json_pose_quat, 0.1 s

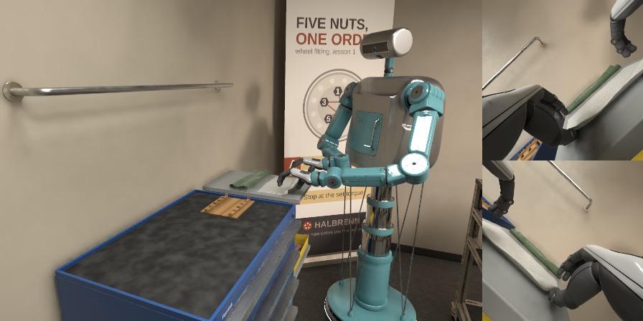R 409 -101 989, 56 -37 -74, 62 -41 67, 31, tips 15 23 124, 22 70 126, 4 69 125. L 529 60 989, 51 -44 -74, -56 49 -67, 31, tips 16 -24 125, 21 -70 126, 4 -69 125. Base. Camera 1006 1283 1439, -22 -94 -24, -97 23 -1
{"right": {"position": [0.409, -0.101, 0.989], "rotation": [0.317, 0.821, 0.444, 0.171], "gripper": 0.031, "thumb": [0.015, 0.023, 0.124], "index": [0.022, 0.070, 0.126], "middle": [0.004, 0.069, 0.125]}, "left": {"position": [0.529, 0.060, 0.989], "rotation": [0.149, -0.388, 0.850, -0.325], "gripper": 0.031, "thumb": [0.016, -0.024, 0.125], "index": [0.021, -0.070, 0.126], "middle": [0.004, -0.069, 0.125]}, "base": [0.000, 0.000, 0.000]}

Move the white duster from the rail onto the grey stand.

{"right": {"position": [0.407, -0.100, 0.990], "gripper": 0.032, "thumb": [0.015, 0.022, 0.124]}, "left": {"position": [0.528, 0.061, 0.990], "rotation": [0.150, -0.388, 0.849, -0.326], "gripper": 0.034, "thumb": [0.016, -0.021, 0.125], "index": [0.021, -0.070, 0.125]}}
